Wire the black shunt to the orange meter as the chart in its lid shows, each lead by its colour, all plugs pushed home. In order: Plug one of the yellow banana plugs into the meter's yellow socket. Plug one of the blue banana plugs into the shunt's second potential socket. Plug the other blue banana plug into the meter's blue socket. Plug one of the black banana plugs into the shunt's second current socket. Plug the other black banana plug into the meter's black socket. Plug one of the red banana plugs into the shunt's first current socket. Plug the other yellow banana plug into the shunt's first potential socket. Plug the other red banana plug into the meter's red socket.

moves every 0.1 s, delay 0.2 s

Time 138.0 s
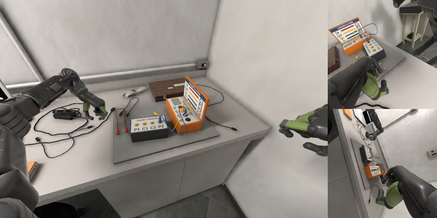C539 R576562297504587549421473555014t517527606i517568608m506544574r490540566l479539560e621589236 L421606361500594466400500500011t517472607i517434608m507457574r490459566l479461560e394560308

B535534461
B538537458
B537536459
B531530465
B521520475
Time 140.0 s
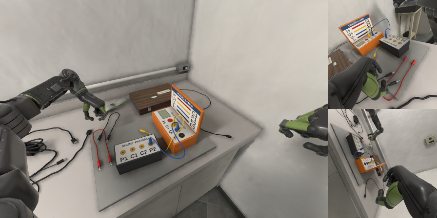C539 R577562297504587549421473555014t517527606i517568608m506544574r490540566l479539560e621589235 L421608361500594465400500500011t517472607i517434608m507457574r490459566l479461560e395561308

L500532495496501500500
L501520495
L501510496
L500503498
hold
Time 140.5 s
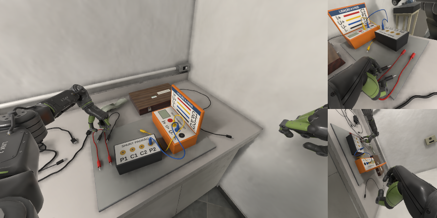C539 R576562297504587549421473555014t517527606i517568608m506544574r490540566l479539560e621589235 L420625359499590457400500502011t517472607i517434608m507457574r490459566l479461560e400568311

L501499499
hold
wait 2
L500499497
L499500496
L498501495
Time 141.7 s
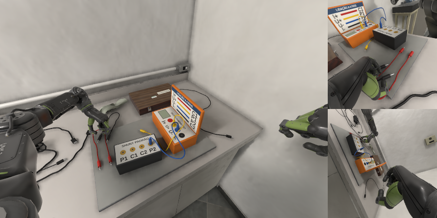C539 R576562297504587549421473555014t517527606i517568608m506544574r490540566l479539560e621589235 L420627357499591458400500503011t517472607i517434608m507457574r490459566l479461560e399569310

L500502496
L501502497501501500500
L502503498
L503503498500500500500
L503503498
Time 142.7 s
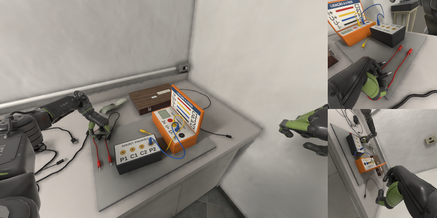C539 R576562297504587549421473555014t517527606i517568608m506544574r490540566l479539560e621589235 L420631355498591458400500504011t517472607i518435607m507457574r490459566l479461560e398570309

hold
Li500498501
hold
hold
hold
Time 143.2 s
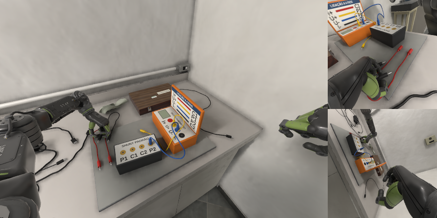C539 R577562297504587549421473555014t517527606i517568608m506544574r490540566l479539560e621589235 L420631355498591458400500504011t518472607i518435607m507457574r490459566l479461560e398570309

Li499499501
Lt500495500i500504501
Li500505500
Li501506500
Lt500498500i501506500
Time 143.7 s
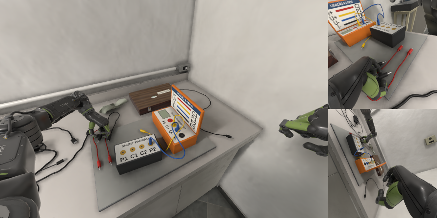C539 R576562297504587549421473555014t517527606i517568608m506544574r490540566l479539560e621589235 L420631355498591458400500504010t518471607i517435608m507457574r490459566l479461560e398570309

Li501505500
Lt500499500i501506500
Lt500501499i500502499
Lt501496497i501506496m500500499r500500499l500500498
Lt501491495i502509494m500500497r500500497l500500497
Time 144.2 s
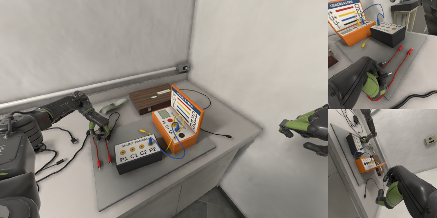C539 R576562297504587549421473555014t517527606i517568608m506544574r490540566l479539560e621589235 L420631355498591458400499504002t518467607i519442609m507457574r490459566l479461560e398570309

Lt501490496i502510495
L500499499m500500497r500500497l501500497
Lm500500497r500500497
Lt501490495i501510494m500500497l501499498
Lm500500497r500500497l500499498
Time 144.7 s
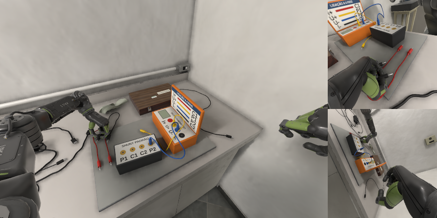C539 R576562297504587549421473555014t517527606i517568608m506544574r490540566l479539560e621589235 L420632355498591458400499504001t518466606i520444608m507457571r490459563l479461557e398570309

hold
Lm500500498l500500498
Lt501493496i497506495m500500501r500500501l501500500
Lt500500499i496498498m500500505r500499503l501501503
Lt500505499i496491499m500500506r500500504l500501506
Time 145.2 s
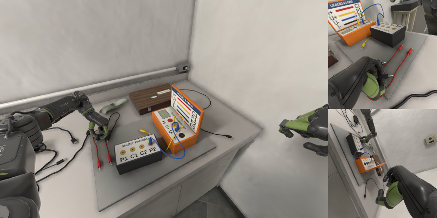C539 R576562297504587549421473555014t517527606i517568608m506544574r490540566l479539560e621589235 L420632355498591458400499504001t517466607i523444609m507457567r490460559l479460553e398570309

Lt500507501i498490500m500500506r500500502
Li498492500r500500502
Lt500502500i499496500r500500502
hold
L500498498r500500502
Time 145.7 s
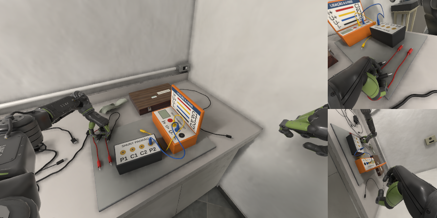C539 R576562297504587549421473555014t517527606i517568608m506544574r490540566l479539560e621589235 L420632355498591458400499504011t517472607i518435607m507457574r490459563l479461559e398570309

L499493499r500500502
L498489500i500500501
L501488506
L505489511i500501500
L506493509500500499500
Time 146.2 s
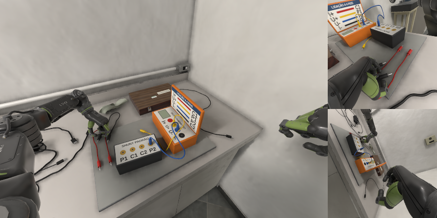C539 R576562297504587549421473555014t517527606i517568608m506544574r490540566l479539560e621589235 L419629355498591458400500504012t517472606i517433608m507457574r490460566l479461559e397569309

hold
hold
hold
L500498498
hold
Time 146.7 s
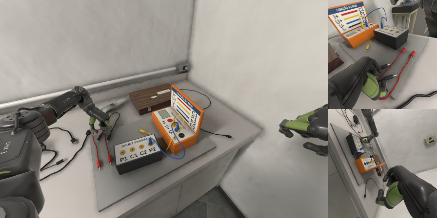C539 R576562297504587549421473555014t517527606i517568608m506544574r490540566l479539560e621589235 L420627359499591458400500504012t517472606i517434608m507457574r490460566l479461559e401569312

hold
hold
hold
L500500497500501500500
L498501495500502500500
L497501494500503501500
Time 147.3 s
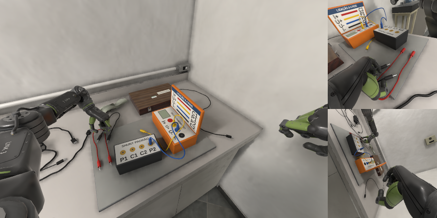C539 R576562297504587549421473555014t517527606i517568608m506544574r490540566l479539560e621589235 L420627359499591458400500504012t517472606i517434608m507457574r490460566l479461559e401569312

L498501494
L498501495500502500500
L498501495500503500500
L498501494500503500500
L498501494500502500500
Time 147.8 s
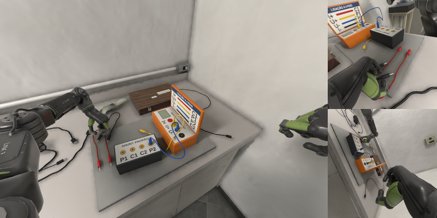C539 R576562297504587549421473555014t517527606i517568608m506544574r490540566l479539560e621589235 L419628357496591458400500509012t517472606i517434608m507457574r490460566l479461559e400569311

L499502496
L502502498
L503503499
L503503499
L502503498
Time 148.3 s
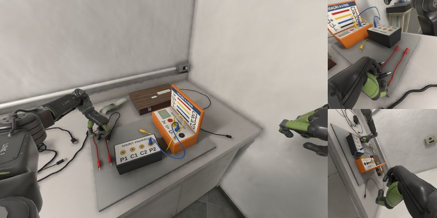C539 R576562297504587549421473555014t517527606i517568608m506544574r490540566l479539560e621589235 L419630355495591458401500511012t517472606i517434608m507457574r490460566l479461559e400570310

L502503498
L502503498
L503503498
L503504498
L500498499
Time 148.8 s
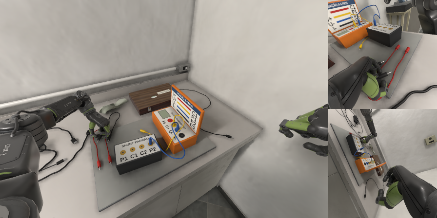C539 R576562297504587549421473555014t517527606i517568608m506544574r490540566l479539560e621589235 L419632355495591458401500511012t517472606i518435607m507457574r490460566l479461559e400571311

Li500499501
Li500499501
hold
hold
hold
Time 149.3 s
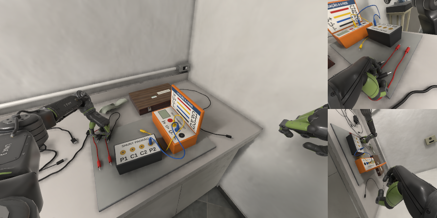C539 R577562297504587549421473555014t517527606i517568608m506544574r490540566l479539560e621589235 L419632355495591458401500511011t517472606i518435607m507457574r490460566l479461559e400571311

Li499499501
L501500498t500495501i500504501
Lt500495500i500505500
hold
Li501506500
Lt500499500
Lt500498500i501506499
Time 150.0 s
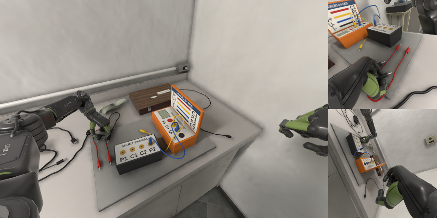C539 R576562297504587549421473555014t517527606i517568608m506544574r490540566l479539560e621589235 L420632355496591458401500511006t517468606i518437608m507457574r490460566l479461559e400571311

L498500499t500498500i500506499
Lt501500500i500506499
Lt501499499i501504498
Lt501495497i502507496m500500497r500500497l500500498
Lt501490495i502510494l501500497
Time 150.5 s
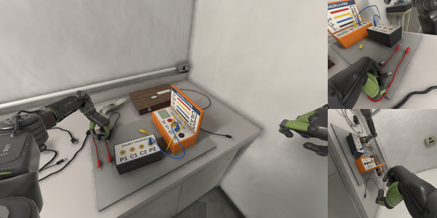C539 R576562297504587549421473555014t517527606i517568608m506544574r490540566l479539560e621589235 L420632355496591458401500511002t517466607i518441609m507457574r490460566l479461559e400571311

Lm500500497r500500497
Lm500500497r500500497l501499497
Lm500500497r500500497
Li502510495m500500497r500500497l500500498
Lm500500497r500500497l500500498
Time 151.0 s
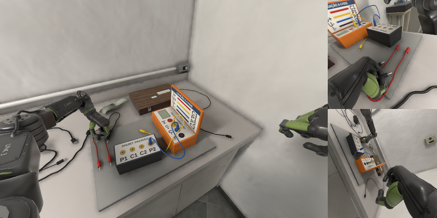C539 R576562297504587549421473555014t517527606i517568608m506544574r490540566l479539560e621589235 L420632355495591458401500511000t518465605i518443608m507457571r490460562l479461556e400571311

Lm500500497l500500498
L499498499t501489495i502512493m500500497r500499498l500499498
L500491498t502482490i504518488m500499498
L501482498502501499500t503479487i505522485m500499498r499499499l500499499
L506468495510504494500t502482489i504518488m500499498r499499498l500499499
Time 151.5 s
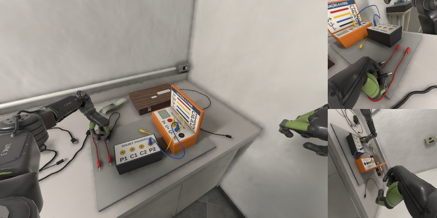C539 R576562297504587549421473555014t517527606i517568608m506544574r490540566l479539560e621589235 L419632355495591458401500511000t518464605i519443608m507457566r490460558l479460552e400571311

L511457492518507490500t502486492i503515491m500499498
L516455487523509487500t501489494i502512493m500499498r500499498l500499499
L521459485525510485500t502486492i503514491r500499499
L526464483525510484500t502484491i501516489r500498499
L530469483525510484500t504481488i498517488r500499500
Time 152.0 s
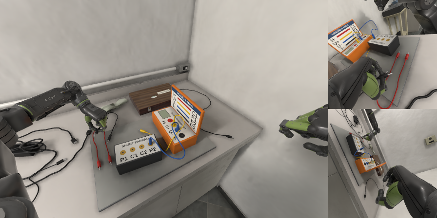C539 R576562297504587549421473555014t517527606i517568608m506544574r490540566l479539560e622589235 L424615353504598481403508522001t517465606i521443608m507455562r490458556l478458551e387563299

L533473482525511484500t505479487i503519487m500500501
L535477481525511484500t505478485i505521485
L537481480525510484500
L538484480526510484500
L539488480526511484500
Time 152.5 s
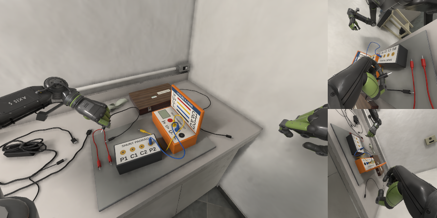C539 R577562297504587549421473555014t517527606i517568608m506544574r490540566l479539560e621589236 L439600346529593520412518545000t517464606i519444608m507455562r490457556l478458551e376556281

L540492480525511484500
L541495481525511484500
L541498483525510484500
L538502486520508488500
L533505489513506492500
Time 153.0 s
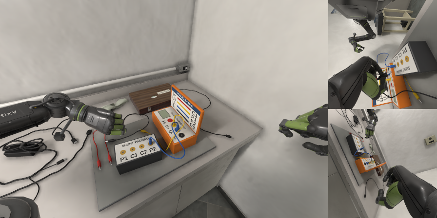C539 R577562298504587549421473555014t517527606i517568608m506544574r490540566l479539560e621589236 L464592337562558552430512570000t518464606i519444608m507455563r490457556l478458551e373553273

L523506493506503496500t503480487i505519486
L512505497502501498500t502484490i503516489m500500499r500499499
L505503498t501488494i502512493m500500498r500499498l500500499
Lt501490495i502510494m500500499r500499499
hold
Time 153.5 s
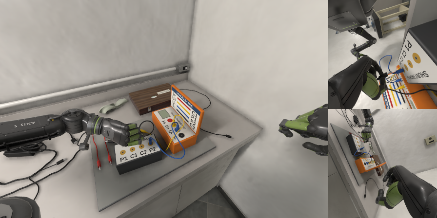C539 R577562297504587549421473555014t517527606i517568608m506544574r490540566l479539560e621589236 L479593332573538557437505577000t518464606i519444608m507455563r490457556l478458551e375556278

Lt502489494m500500501r500500501l500500501
hold
hold
hold
hold
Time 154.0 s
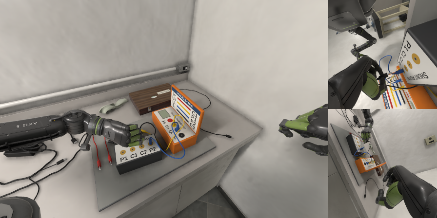C539 R577562297504587549421473555014t517527606i517568608m506544574r490540566l479539560e621589236 L479594332573537557437505578001t517465606i519444608m507455562r490456555l478458550e375556279

hold
hold
L499510498507502500500
L499520497513504500500
L500522497510503500500
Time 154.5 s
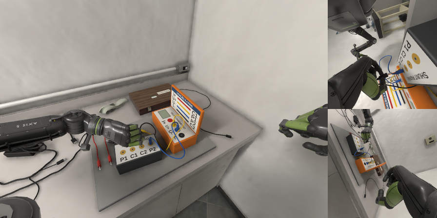C539 R577562297504587549421473555014t517527606i517568608m506544574r490540566l479539560e621589236 L479594332573537557437505578001t517465606i519444608m507455562r490456556l477458551e375556279

L500519498505501501500
L500511499
L500503499500500500500
hold
hold
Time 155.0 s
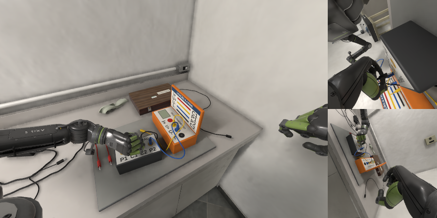C539 R577562297504587549421473555014t517527606i517568608m506544574r490540566l479539560e621589236 L479604332575530559440493580001t517465606i519444608m507455562r490456556l477458551e376557280

hold
L501499498
L501500498
L501502498
L501502498
L500502499
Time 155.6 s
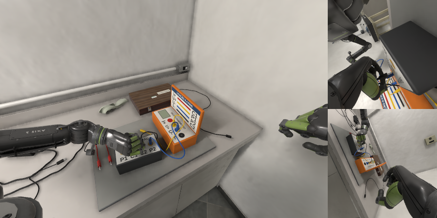C539 R577562297504587549421473555014t517527606i517568608m506544574r490540566l479539560e621589236 L479604332575530559440494580001t517465606i519444608m507455562r490456556l477458551e376558281

L500502499
hold
hold
hold
hold
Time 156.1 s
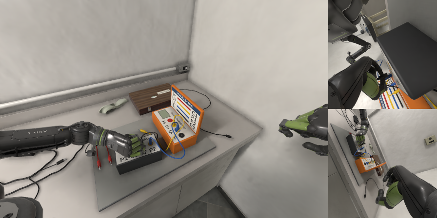C539 R577562297504587549421473555014t517527606i517568608m506544574r490540566l479539560e621589236 L479606332575530559440494580001t517465606i519444608m507455562r490456556l477458551e376558281

hold
L500500499499500499500
L500502499498500499500
L500503500497500499500
L499504500496500499500t503488493i502511494r500501500l501500500
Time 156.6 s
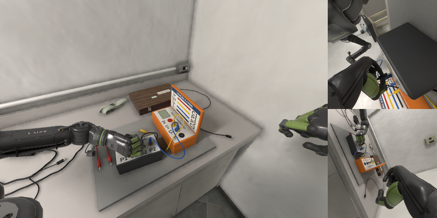C539 R577562297504587549421473555014t517527606i517568608m506544574r490540566l479539560e621589236 L479606332575530558440495580001t517465606i519444608m507455562r490456556l477458551e376558281

L499505500497500499500t504485492i503513492
L500506500t504483490i503515490
L500507499t504481488i504517489
L500506499t504479486i504519487
L501508499499500500500t506477485i505521485
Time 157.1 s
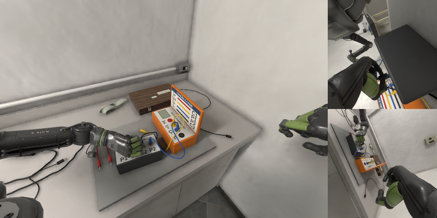C539 R577562298504587549421473555014t517527606i517568608m506544574r490540566l479539560e621589236 L479608332576531557440499580001t517465606i519444608m507455562r490457556l478458551e377559283

L501509499
L500500500500500500500t505478486i505521484
hold
L501499500
hold
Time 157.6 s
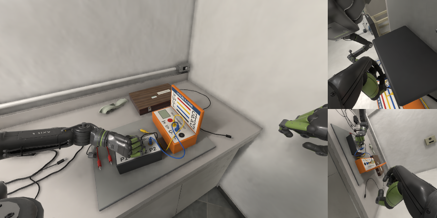C539 R577562298504587549421473555014t517527606i517568608m506544574r490540566l479539560e621590236 L479608332576531557440500580000t516464606i519444608m507455562r490457556l478458551e377559283

L501500499
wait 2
L501499499
hold
L501498499500500500500
hold
Lt504480487i505519486
Lt503484491i504516490m500500499r499499499
Lt502489494i503512493l500500499
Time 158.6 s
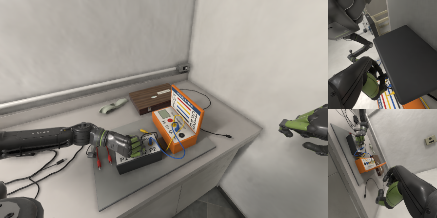C539 R577562297504587549421473555014t517527606i517568608m506544574r490540566l479539560e621589236 L479608332576531557440500580000t516464606i519444608m507455562r490457556l478458551e377559282

Lt501490495i502511494
Lt502487493i503513492
L501500499499500500500t502484491i503516490m500500501l500500501
L501501500498500501500t503482489i504517488r500500501
L501503500497500501500t503480487i504519486
L501505500497500501500t504478486i505521484
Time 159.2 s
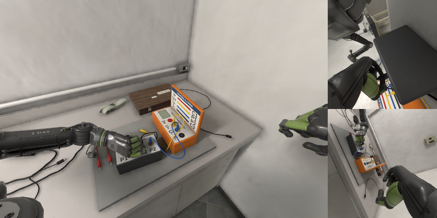C539 R577562297504587549421473555014t517527606i517568608m506544574r490540566l479539560e622589236 L479608332576531557440500580001t516465606i519444608m507455561r489456555l478458550e377559283

L501506500497500501500
L501508500
L501509500
L500510500
L500512500
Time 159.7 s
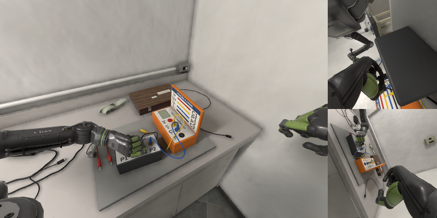C539 R577562298504587549421473555014t517527606i517568608m506544574r490540566l479539560e622590236 L479609333576534555441503580000t514464605i519444608m507455562r490456556l477458551e377560284

L501513500
L501512500
L500499501500500500500
hold
hold
